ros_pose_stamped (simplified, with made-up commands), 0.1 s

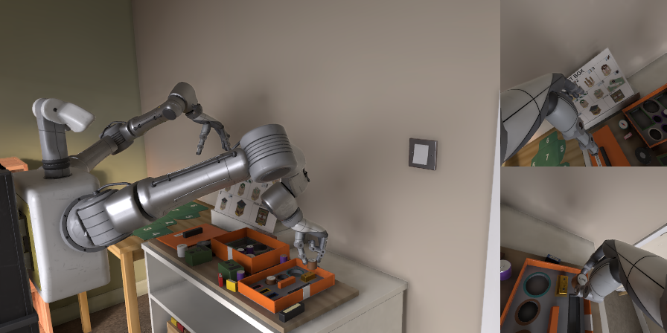R 663 -297 108, 0 0 -100, 92 -39 0, 13, tips 15 31 134, 17 72 135, 7 47 71, -11 44 63. L 648 186 388, 0 0 -100, -100 0 0, 104, tips 9 10 133, 25 -112 135, 6 -113 135, -11 -113 131. Base. Camera -212 -1167 665, 59 78 -21, 79 -61 -4
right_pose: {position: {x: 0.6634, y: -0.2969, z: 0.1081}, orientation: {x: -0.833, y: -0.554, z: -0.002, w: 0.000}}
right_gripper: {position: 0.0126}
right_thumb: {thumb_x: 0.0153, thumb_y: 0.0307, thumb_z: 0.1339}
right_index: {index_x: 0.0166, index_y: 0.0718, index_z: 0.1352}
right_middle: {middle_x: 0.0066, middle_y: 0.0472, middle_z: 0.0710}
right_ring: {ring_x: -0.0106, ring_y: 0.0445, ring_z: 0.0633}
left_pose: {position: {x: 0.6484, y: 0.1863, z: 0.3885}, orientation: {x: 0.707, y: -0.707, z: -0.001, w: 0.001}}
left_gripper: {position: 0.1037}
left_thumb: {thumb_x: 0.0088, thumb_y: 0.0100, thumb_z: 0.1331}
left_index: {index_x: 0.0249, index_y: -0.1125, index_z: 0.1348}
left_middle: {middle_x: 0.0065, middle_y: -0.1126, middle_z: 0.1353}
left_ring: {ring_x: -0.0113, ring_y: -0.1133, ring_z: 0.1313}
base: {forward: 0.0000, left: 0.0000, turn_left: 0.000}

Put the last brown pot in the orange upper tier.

right_pose: {position: {x: 0.6365, y: -0.2529, z: 0.1001}, orientation: {x: -0.860, y: -0.510, z: 0.003, w: 0.002}}
right_gripper: {position: 0.0002}
right_thumb: {thumb_x: 0.0162, thumb_y: 0.0471, thumb_z: 0.1297}
right_index: {index_x: 0.0188, index_y: 0.0558, index_z: 0.1311}
right_middle: {middle_x: 0.0066, middle_y: 0.0482, middle_z: 0.0680}
right_ring: {ring_x: -0.0106, ring_y: 0.0449, ring_z: 0.0613}
left_pose: {position: {x: 0.6481, y: 0.1861, z: 0.3889}, orientation: {x: 0.707, y: -0.707, z: -0.001, w: 0.001}}
base: {forward: -0.0001, left: 0.0000, turn_left: 0.000}
